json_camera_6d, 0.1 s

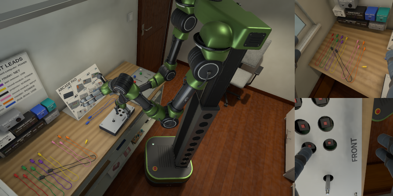R -198 130 1404, 6 74 67, 88 27 -38, 99, tips 0 -59 146, 12 58 147, -12 57 147. L -298 -8 904, -88 39 28, 9 -43 90, 126, tips 0 75 145, 12 -75 147, -12 -74 146. Base. Camera 1184, 7 -69 -72
{"right": {"position": [-0.198, 0.130, 1.404], "rotation": [0.462, -0.616, 0.638, 0.885, 0.273, -0.378], "gripper": 0.099, "thumb": [0.000, -0.059, 0.146], "index": [0.012, 0.058, 0.147], "middle": [-0.012, 0.057, 0.147]}, "left": {"position": [-0.298, -0.008, 0.904], "rotation": [-0.466, -0.816, -0.343, 0.093, -0.430, 0.898], "gripper": 0.126, "thumb": [0.000, 0.075, 0.145], "index": [0.012, -0.075, 0.147], "middle": [-0.012, -0.074, 0.146]}, "base": [0.000, 0.000, 0.000]}

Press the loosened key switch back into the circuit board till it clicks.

{"right": {"position": [-0.198, 0.132, 1.406], "rotation": [0.462, -0.615, 0.639, 0.885, 0.273, -0.377], "gripper": 0.099, "thumb": [0.000, -0.059, 0.146], "index": [0.012, 0.058, 0.147], "middle": [-0.012, 0.058, 0.147]}, "left": {"position": [-0.298, -0.008, 0.904], "rotation": [-0.466, -0.816, -0.342, 0.093, -0.429, 0.898], "gripper": 0.126, "thumb": [0.000, 0.075, 0.145], "index": [0.012, -0.074, 0.147], "middle": [-0.012, -0.074, 0.146]}, "base": [0.000, 0.000, 0.001]}
